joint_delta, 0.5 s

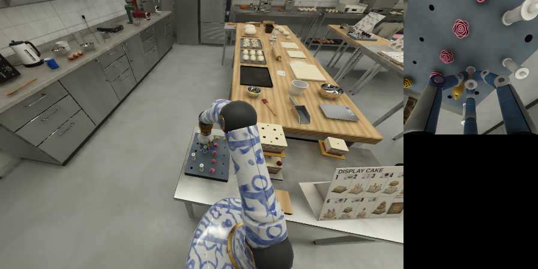R joints -28 45 0 92 0 43 -66, 512 235 86, 0 0 -100, -6 100 0, 11, tips 0 -13 145, 12 7 146, -12 7 145. Torso joints 580. Base. Camera 17 166 800, 64 12 -76, 18 -98 0

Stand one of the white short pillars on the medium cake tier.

R543405492510506585446489t500517491i478487484m522488485 B500500500
